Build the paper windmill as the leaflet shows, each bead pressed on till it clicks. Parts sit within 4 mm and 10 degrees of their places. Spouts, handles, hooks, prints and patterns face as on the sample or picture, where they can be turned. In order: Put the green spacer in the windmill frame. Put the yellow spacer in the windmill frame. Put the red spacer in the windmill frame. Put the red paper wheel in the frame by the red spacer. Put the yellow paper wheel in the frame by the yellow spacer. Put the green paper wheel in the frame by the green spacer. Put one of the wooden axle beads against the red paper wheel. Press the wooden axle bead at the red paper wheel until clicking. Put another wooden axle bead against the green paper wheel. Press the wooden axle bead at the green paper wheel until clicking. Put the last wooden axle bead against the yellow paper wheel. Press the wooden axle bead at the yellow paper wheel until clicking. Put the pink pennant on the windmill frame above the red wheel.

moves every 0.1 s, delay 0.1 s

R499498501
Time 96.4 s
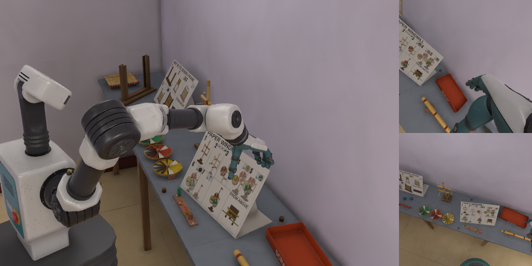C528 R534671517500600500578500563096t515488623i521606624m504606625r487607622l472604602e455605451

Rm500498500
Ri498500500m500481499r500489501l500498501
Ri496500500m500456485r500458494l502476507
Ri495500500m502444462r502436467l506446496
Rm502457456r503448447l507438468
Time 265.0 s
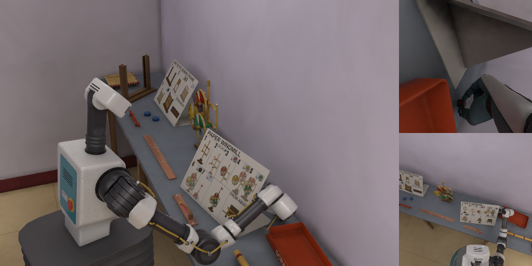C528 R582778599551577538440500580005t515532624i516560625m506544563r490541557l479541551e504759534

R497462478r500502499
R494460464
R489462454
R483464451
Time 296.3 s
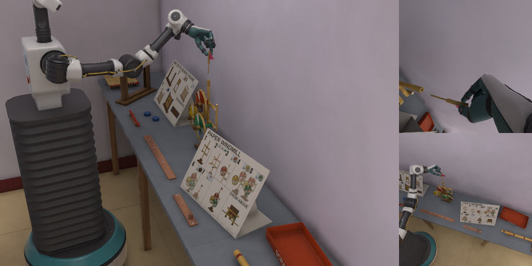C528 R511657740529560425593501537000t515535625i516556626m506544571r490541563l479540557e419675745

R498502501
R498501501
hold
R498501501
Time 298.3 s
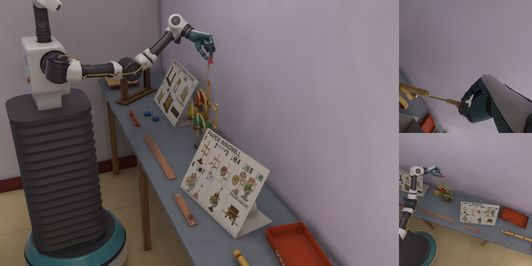C528 R511662741530560426593500537000t515535625i516556626m506544571r490541563l479540557e418679746

hold
R498499500
hold
hold
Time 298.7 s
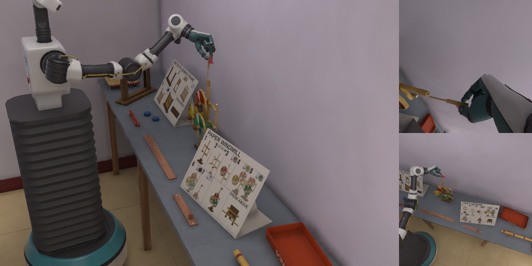C528 R511662741530560426593500537000t515535625i516556626m506544571r490541563l479540557e418679746

hold
hold
hold
R498498499
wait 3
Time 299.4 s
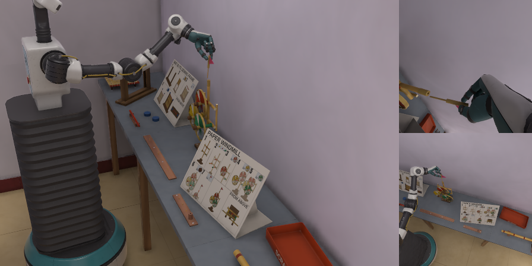C528 R511663741530560426593500537000t515535625i516556626m506544571r490541563l479540557e418679745

R498499501500501499500
R498500501500501498500
R498500501500501498500
R498499501501501498500
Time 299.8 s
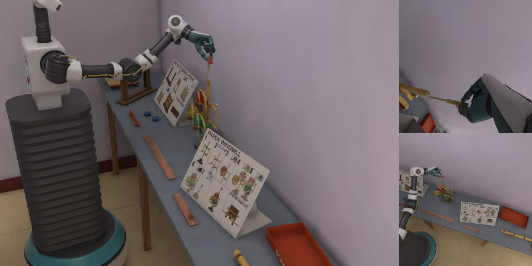C528 R511663741530560425593499537000t515535625i516556626m506544571r490541563l479540557e418680745

R498498501501501498500
R498499501
R498499500500501498500
R498499500500502498500
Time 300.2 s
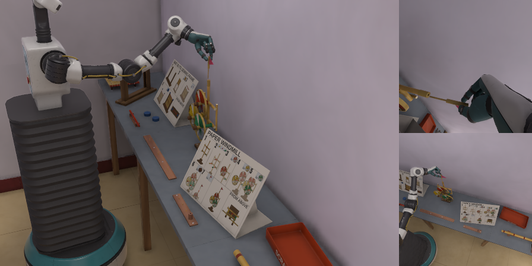C528 R511663741530560426593497535000t515535625i516556626m506544571r490541563l479540557e417681746

R498500501
R498500501501501499500
R498500501501501498500
hold
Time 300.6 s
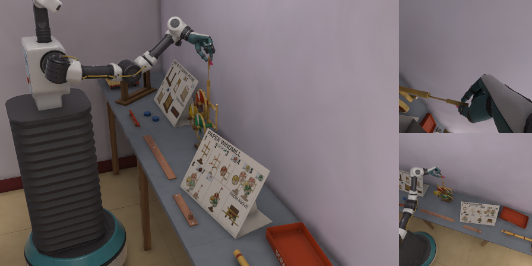C528 R511664741530560426594495534000t515535625i516556626m506544571r490541563l479540557e417682746

R498500501500501498500
hold
R498500501500501499500
hold
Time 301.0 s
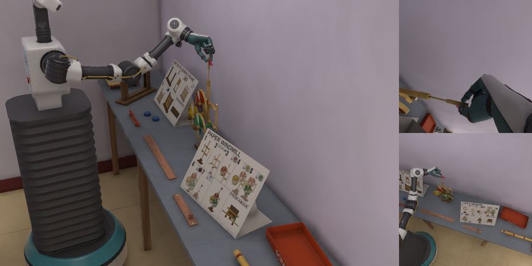C528 R511665741530559425594492532000t515535625i516556626m506544571r490541563l479540557e416683746

hold
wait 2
R498501500
R497503500
R497504500
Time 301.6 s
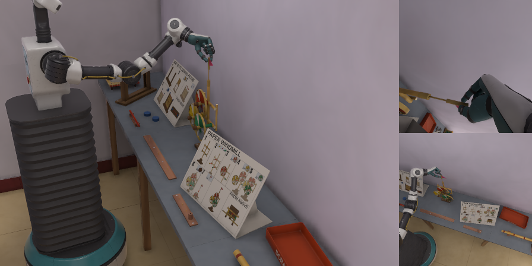C528 R511665741530559425594492532000t515535625i516556626m506544571r490541563l479540557e416684746

R498504501
R498505501
R498505501
R498504500
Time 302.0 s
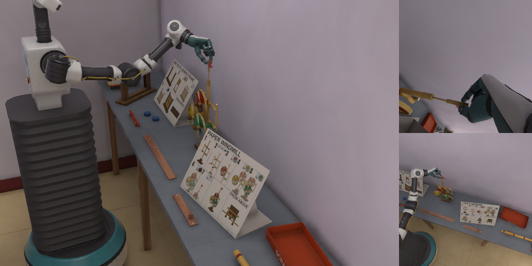C528 R511668741530559425594492532000t515535625i516556626m506544571r490541563l479540557e416686746

R499504500
R499504500
R499504501
R498503501
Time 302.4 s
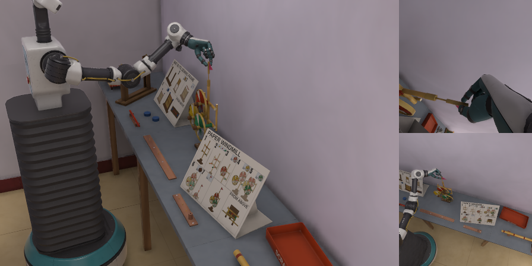C528 R511670741530559425594492532000t515535625i516556626m506544571r490541563l479540557e415687745

R498502501
R498501500
R498500500
hold
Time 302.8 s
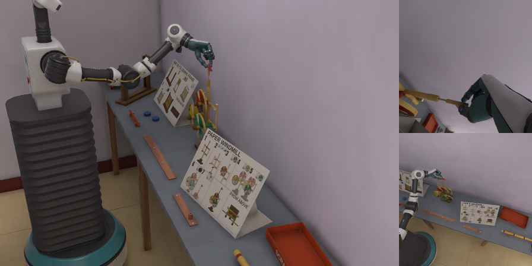C528 R511672741530559425594492532000t515535625i516556626m506544571r490541563l479540557e415689745

hold
R497499501
hold
R496498502
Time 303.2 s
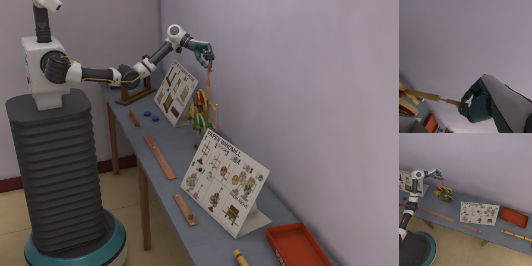C528 R511672741530559425594492532000t515535625i516556626m506544571r490541563l479540557e415689745

hold
R497498502
hold
hold
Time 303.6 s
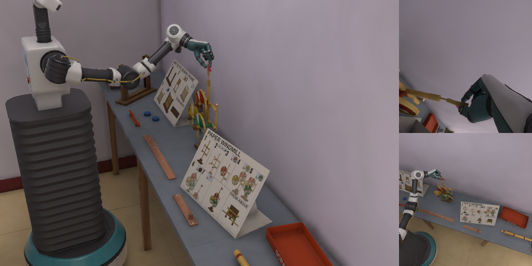C528 R510672742530559425594492532000t515535625i516556626m506544571r490541563l479540557e415689746

hold
Rt500502500i500498500
Rt499500500i500499500
Rt500498500i500502500
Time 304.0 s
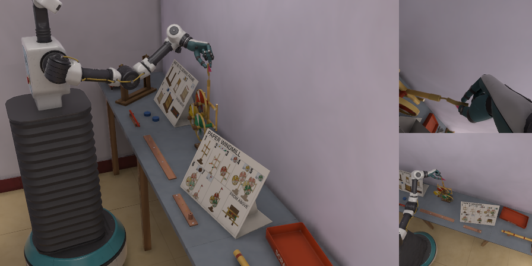C528 R510672742530559425594492532000t515535625i516556626m506544571r490541563l479540557e415689746

Rt500496500i499504500
Rt501496500i500505500
Rt500498500i499505500m500500501r500500501
Rt501500499i500502499m500500502r500500502l500500501
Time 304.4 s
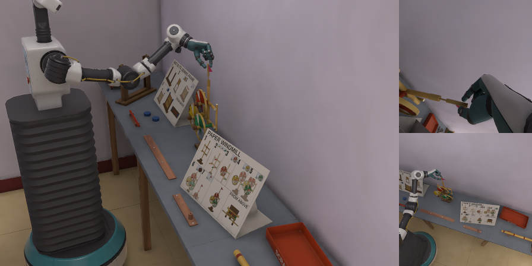C528 R510672742530559425594492532006t515531625i516560626m507544571r490541563l479540557e415689746

Rl500500502
Rt500501500m500500502
Rr500499501
hold
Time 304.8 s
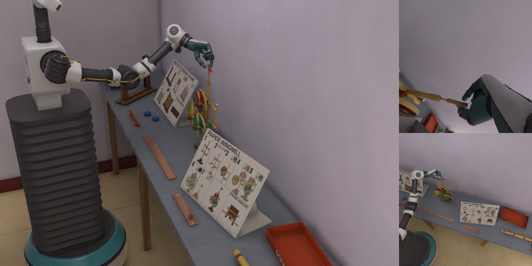C528 R510672742530559425594492532006t515532624i516561625m507544573r490541565l478540559e415689746

R499498499r500499501
R500498499
R501498499
R501498499
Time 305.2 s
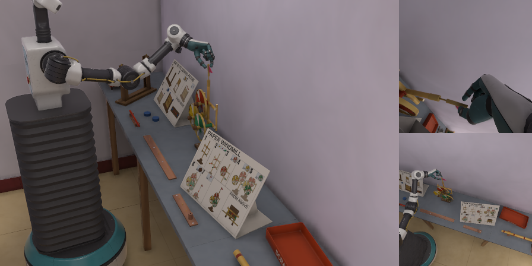C528 R511672741530559425594492532006t515532625i516561625m507544574r490540566l478540559e415689746

R501498499
hold
R500498500
Rl500499501
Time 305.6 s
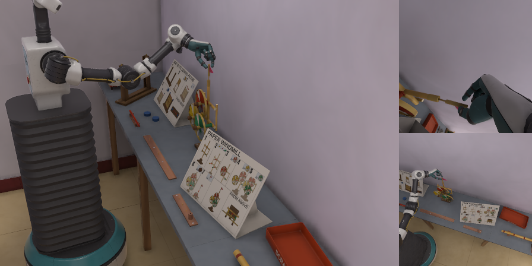C528 R512672741530559425594492532006t515532625i516561625m507544574r490540566l478540559e415689745

R500498499
hold
R500498500
hold
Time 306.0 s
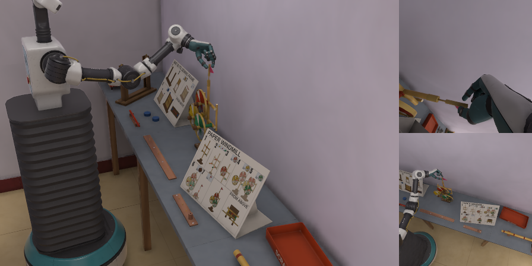C528 R512672740530559425594492532006t515532625i516561625m507544574r490540566l478539560e416688745

R499497500
hold
hold
Rt500494500i499506500
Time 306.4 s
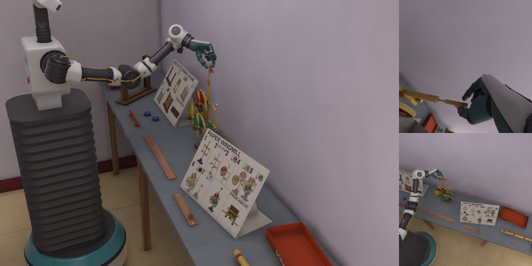C528 R512672740530559425594492532006t515532625i516561625m507544574r490540566l478539560e416688745

hold
hold
hold
Ri500501500
